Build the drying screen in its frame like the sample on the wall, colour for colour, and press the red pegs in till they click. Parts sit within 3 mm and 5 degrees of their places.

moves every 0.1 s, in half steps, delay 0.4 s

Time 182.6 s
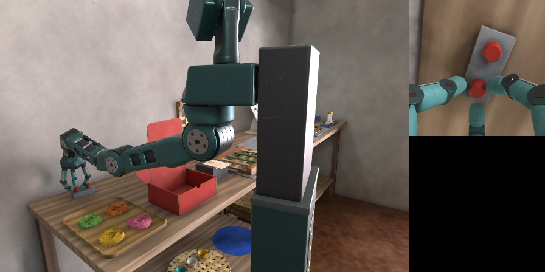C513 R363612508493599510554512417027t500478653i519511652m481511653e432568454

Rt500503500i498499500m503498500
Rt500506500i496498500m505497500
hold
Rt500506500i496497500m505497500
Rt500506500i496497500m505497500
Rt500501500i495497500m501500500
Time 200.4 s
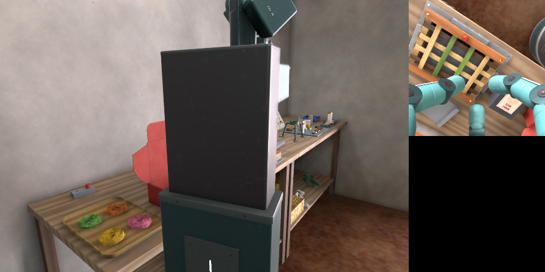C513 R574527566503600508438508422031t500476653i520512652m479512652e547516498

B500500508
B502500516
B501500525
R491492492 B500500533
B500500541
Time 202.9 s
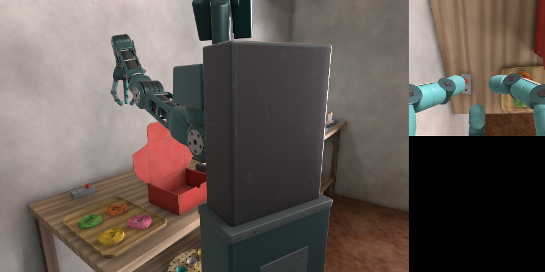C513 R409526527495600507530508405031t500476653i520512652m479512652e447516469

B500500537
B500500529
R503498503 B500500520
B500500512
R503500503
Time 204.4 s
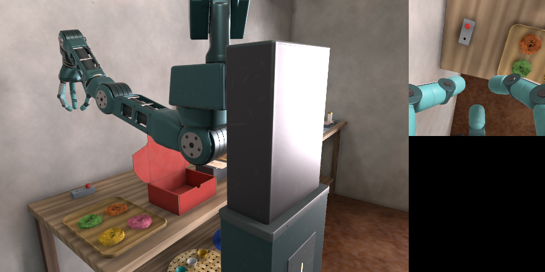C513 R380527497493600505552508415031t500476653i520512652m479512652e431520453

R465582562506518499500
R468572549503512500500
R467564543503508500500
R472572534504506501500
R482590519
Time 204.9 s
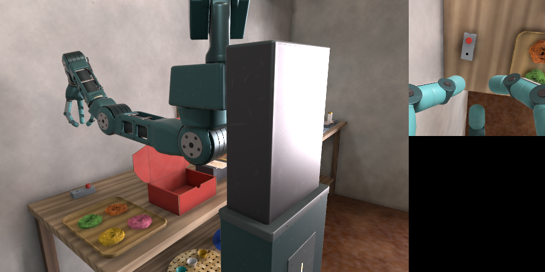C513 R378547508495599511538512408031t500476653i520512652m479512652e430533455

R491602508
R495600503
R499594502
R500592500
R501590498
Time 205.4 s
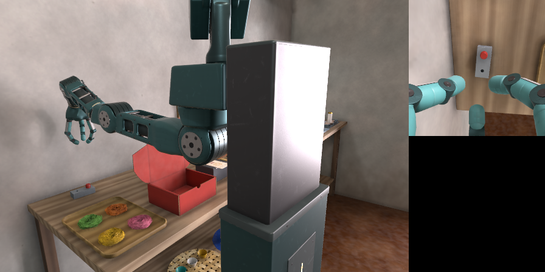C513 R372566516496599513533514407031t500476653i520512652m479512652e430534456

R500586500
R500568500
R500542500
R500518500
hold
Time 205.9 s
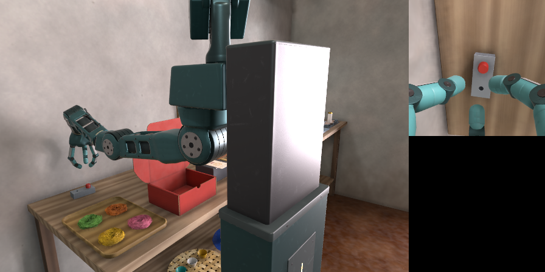C513 R371594517495599513533514407031t500476653i520512652m479512652e432557455

hold
hold
R498510499
R500520497
R500530497
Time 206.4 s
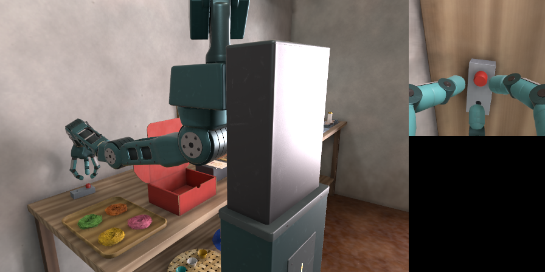C513 R371602517495599513533514407031t500476653i520512652m479512652e432560454

R498532499
R498532499
R500528500
R500520500
R500512500
R500506500
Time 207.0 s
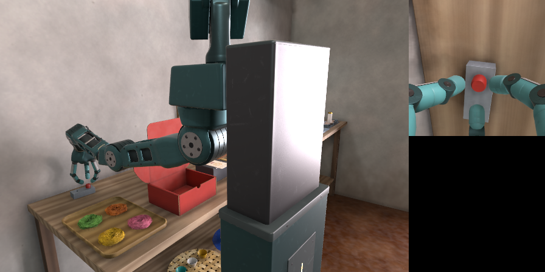C513 R371609516495599513533514407031t500476653i520512652m479512652e433563454

hold
hold
Rt500505500i496498500m504498500
hold
Rt500505500
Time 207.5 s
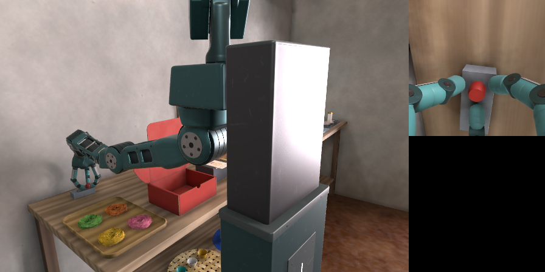C513 R371613516495599513533514407031t500476653i520512652m479512652e433564453

Rt500505500i496498500m504498500
Rt500505500i496498500m504498500
Rt500505500i496498500m504498500
Rt500501500i496498500m504498500
Rt500515492i482490489m518490489
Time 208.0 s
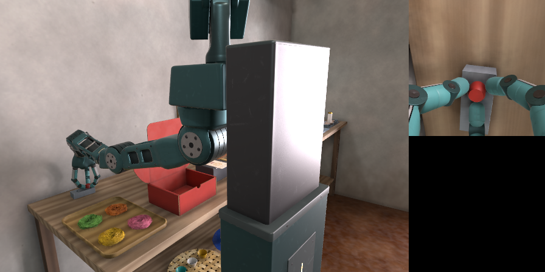C513 R371613516495599513533514407021t500482653i517510652m483510652e433564453

Rt500529481i466481472m534480472
Rt500538470i457475454m543475454
Ri458476456m542476456
Rt500536472i459476457m541476457
hold
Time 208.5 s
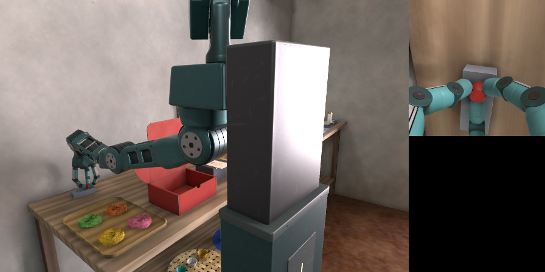C513 R371613516495599513533514407013t500486652i513508652m486508652e433564453

hold
Rt500529477m539478459
R499508502498500499500t500519486i469482469m531482470
R499492502t500516489i472484474m528484475
R501486498t500513492i475485478m525486479
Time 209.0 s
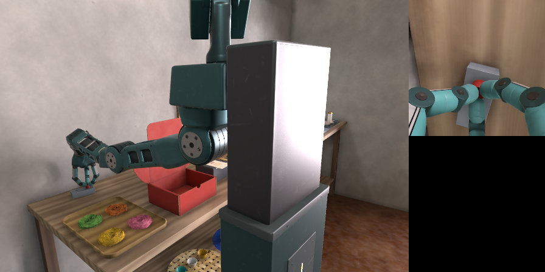C513 R371611516495599514533515407005t500493648i511506650m489506650e433563454

Rt500501499i488493491m512493491
Rt500486506i506503502m494503502
Rt500481507i512507504m488507504
hold
Ri509505503m491505503
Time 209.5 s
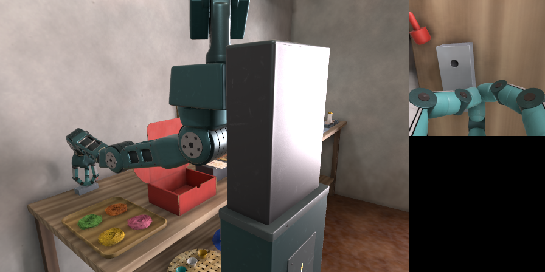C513 R371611516495599513533514407000t500497646i507504648m493504648e433563454

hold
hold
hold
hold
R500496503502500501500t500505500i496497500m504498500
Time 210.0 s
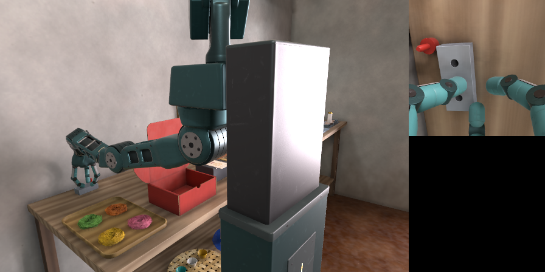C513 R371611516495599513533514407026t500478652i518511652m482511652e433563454

R501492506504498501500
R498490512509496502500t500505500i495497500m504497500
R497490516513496503500t500503499i496498499m503498499
R495490522518494507500t500510496i488493494m512493494
R493492528522492508500t500503499i496498498m504498498
R493496533523492506500t500508497i490494495m510494495
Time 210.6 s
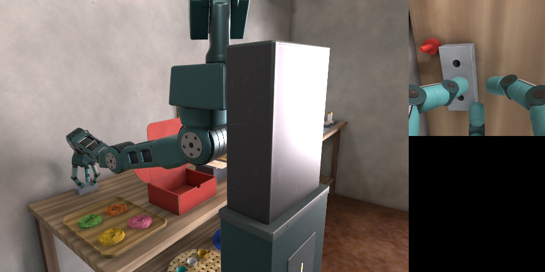C513 R371610517495599515534516407020t500482653i516509653m484509653e433565453

R492500538522492508500t500495502i506503503m495503503
R492502538522492508500
R492500535521494506500
R493500531516496505500t500498501
R494500529512496504500
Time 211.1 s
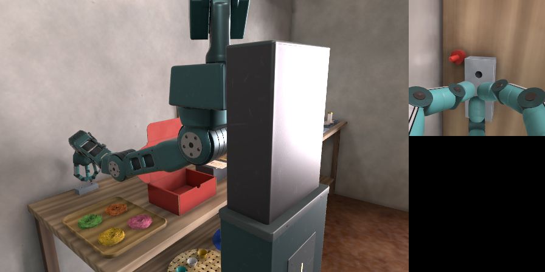C513 R369608524489595530538532413003t500489650i508505649m491505649e435571452

R495500522509496502500
R497502516506498502500
hold
hold
hold
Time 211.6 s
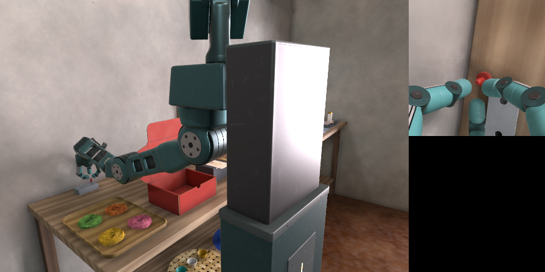C513 R367608534481587545540549422015t500484652i514508652m487508652e437572454

hold
hold
R499504502
R497510500
R500514500
R500516500
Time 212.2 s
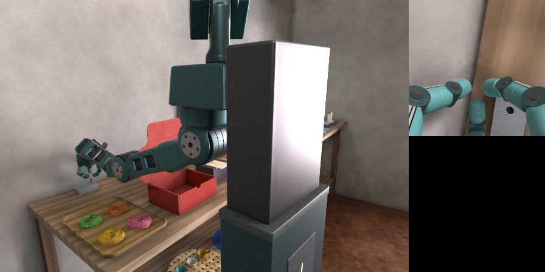C513 R367608535480586546540550423015t500484652i514508652m486508652e437572454

R500516500
R500516500
R500514500
R500510500
R500506500
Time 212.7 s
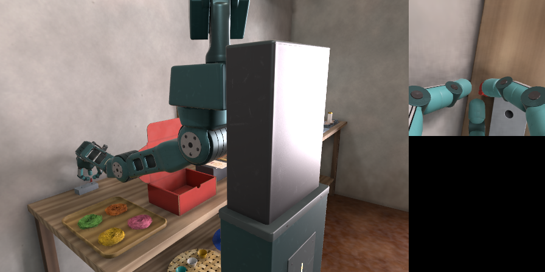C513 R366612535480586546540550423015t500484652i514508652m486508652e437572454

R500504500
hold
hold
hold
Rt500505500i496498500m503498500
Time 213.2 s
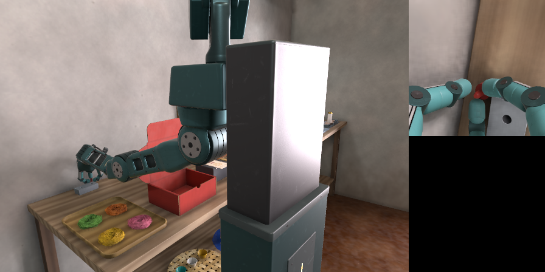C513 R366614535480586546540550423015t500484652i514508652m486508652e437572454

R500502500
R500504500t500505500m504498500
R500504500t500505500i496498500m504498500
Rt500503500i496498500m504498500
Rt500502499i498499499m502499499
R500504500t500505496i494496495m506497496
Rt500508495i490494493m509495494
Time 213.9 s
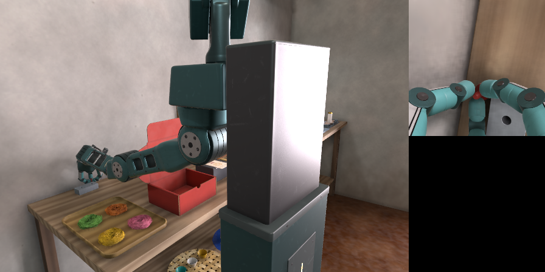C513 R366615535480586547540550423006t500489653i510506653m490506652e437571454

Ri491495495
Rt500506497
hold
hold
R500498500
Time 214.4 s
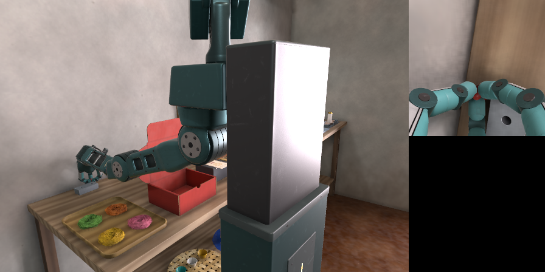C513 R366615535480586546540550423004t500491652i509505652m491505651e437571454

R500494500
R500488500
R500482500
R500476500
R500472500
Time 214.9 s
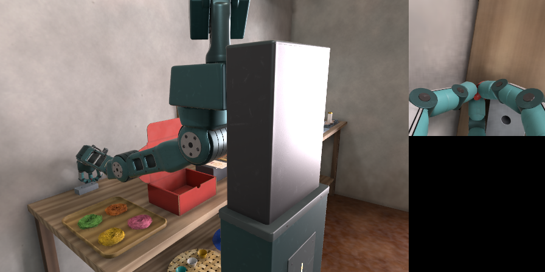C513 R366615535480586546540550423003t500491652i509505652m491505651e437571454

R500472500
R500478500
R500484500
R500490500
hold
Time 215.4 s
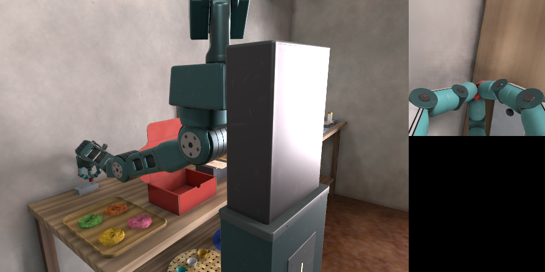C513 R366608535480586546540550423003t500491651i509505652m491505651e437572454

hold
hold
R500496500
R500484500i491495495m508496496e500484500
R500468500e500468500
R500454500e500458500
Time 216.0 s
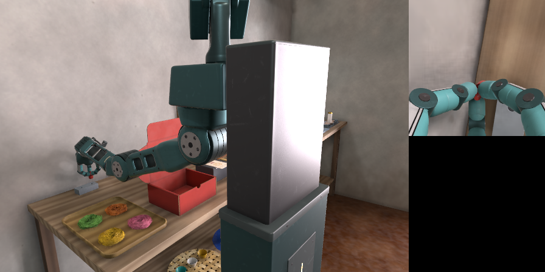C513 R366606535480586546540550423003t500491651i509505652m491505651e437571454

R500450500t500505498m509496495e500458500
R500454500e500460500
R502460501e500462500
R500464500e500464500
R500468500e500466500
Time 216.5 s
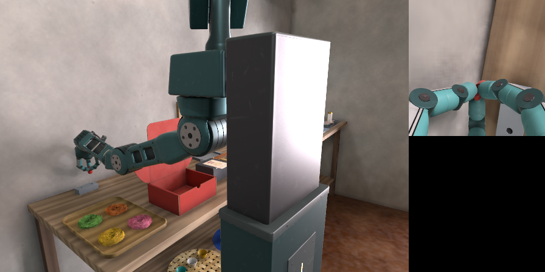C513 R366597535480586547540550423003t500491651i509505652m491505652e437563455

R501466498i490495494m509496495e501466498
R501462498i490495494m509496495e501462498
R500464500i490495494m509496495e500458500
R500474500i491496495m509496495e500462500
Ri491496495m509496495
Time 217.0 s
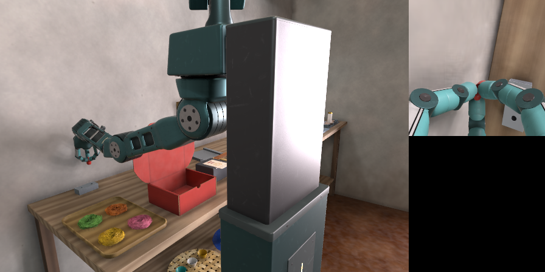C513 R366588535480586546540550423003t500491652i509505652m491505652e437555455

Ri491496495m509496495
Ri491496495m509497495
Ri490496495m509497495
Ri490496495m509497495
R500496500i490496495m509497496
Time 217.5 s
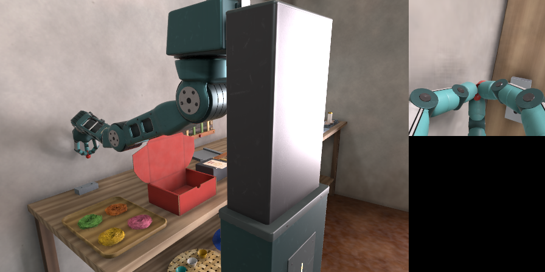C513 R367582535480586546540550423003t500491652i509505652m491505652e437546454

R503490497i490496495m509497496
R509478492497502500500i490496495m509497496
R519456480490506500500i490496495m510497495
R531434466486510499500i490496495m510497495
R542424454482512500500i490496495m510497495
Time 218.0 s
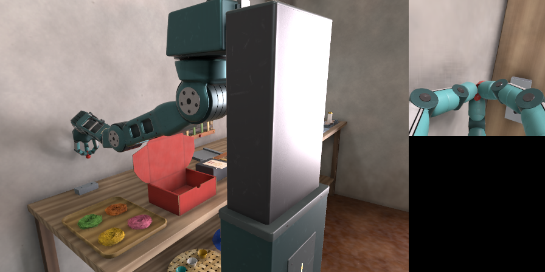C513 R367581535480586546540550423003t500491652i509505652m491505652e437547454

R550428445477514499500i490496495m510497495
R554450443476514501500i490496495m510497495
R554474443476516501500i490496495m510497495
R554492446475516503500i490496495m510497495
R551498446475516503500i490496495m510497495
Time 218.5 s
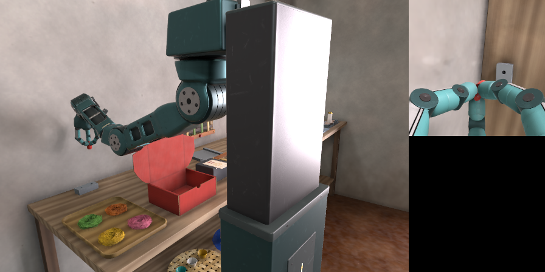C513 R376565525483592536533539414003t500491652i509505652m491505652e437549453

R545500454477514502500i490496495m510497495
R536502462483510502500i490496495m510497495
R522500476489506501500t500504498i490496495m510497495
R512502489i490496495m510497495
Ri490496495m510497495
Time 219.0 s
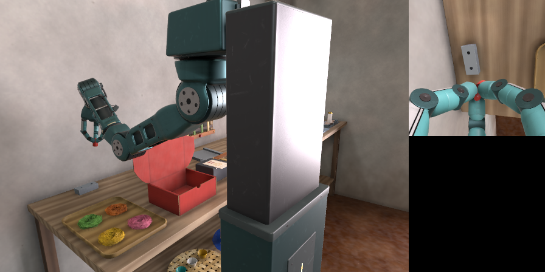C513 R388561511484597520521523405003t500491652i509505652m491505652e439553453

R500500500498502499500i490496495m510497495
R500498500i490496495m510497495
Ri490496495m510497495
Ri490496495m510497495
R498500499i490496495m510497495
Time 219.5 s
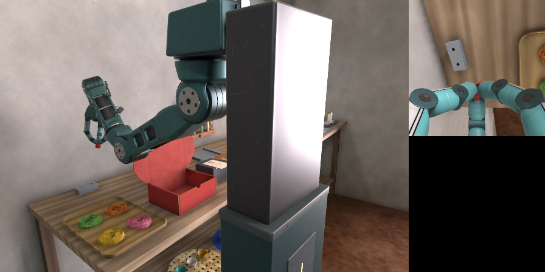C513 R393562507484598514517517403003t500491652i509505652m491505652e441556453

R497500497i490496495m510497495
Ri490496495m510497495 B500500498
R498500499500498500500i490496495m510497495
R498500499i490496494m510497495 B500500496
R497500497i490496494m510497494 B500500496
R495500496i490496494m510497494 B500500495
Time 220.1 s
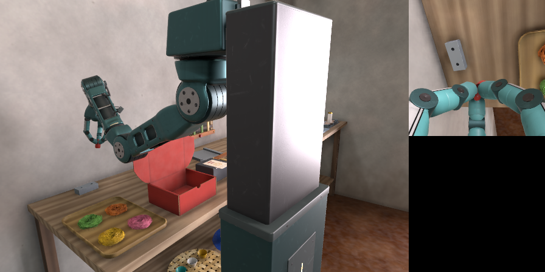C513 R392562507484598514516516403003t500491652i509505652m491505652e441555453

R495500493500498500500i490497495m510497495 B500500495
R494500492i490497495m510497495 B500500494
R492500491500498500500i490497495m510497495 B500500493
R490500490500498500500i490497495m510497495 B500500492
R490500490500498500500i490497495m510497495 B500500492
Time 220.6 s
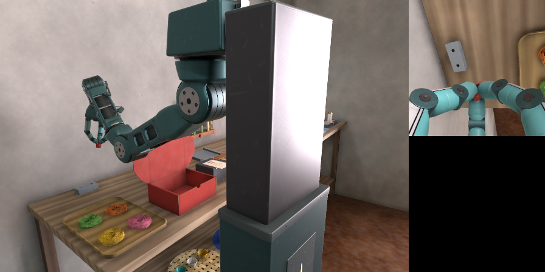C513 R393562507484598514516516403003t500491652i509505651m491505651e441555453

R489500488500496500500i490497495m510497495 B500500492
R486500486i490497495m510497495 B500500491
R486498486500496500500i490497495m510497495 B500500490
R486498486i490497495m510497495 B500500490
R484500485500496500500i490497495m510497495 B500500489
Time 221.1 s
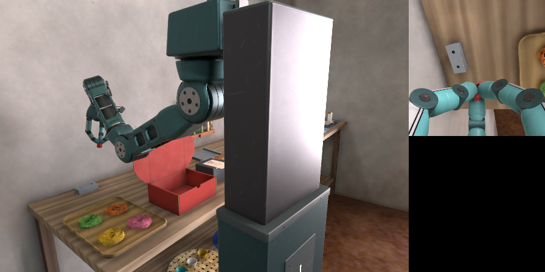C513 R394562508484598514515516402003t500491652i509505651m491505651e442555454

R484500482500496500500i490497495m510497495 B500500488
R484500482500496500500i489497495m510497495 B500500487
R482500480500496500500i489497495m510497495 B500500487
R478500480500494500500i489497495m510497495 B500500487
R476500478500494500500i489497494m510497495 B500500486
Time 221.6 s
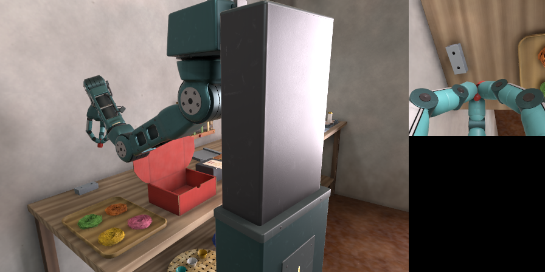C513 R394562509485598514515516402003t500491652i509505651m491505651e442555454

R479500478500494500500i489497494m510497495 B500500485
R479500478500494500500i489497494m510497495 B500500485
R476500475499494502500i490497495m510497495 B500500485
R475498474499494502500i490497495m510497495 B500500484
R475500474500494500500i490497495m510497495 B500500483
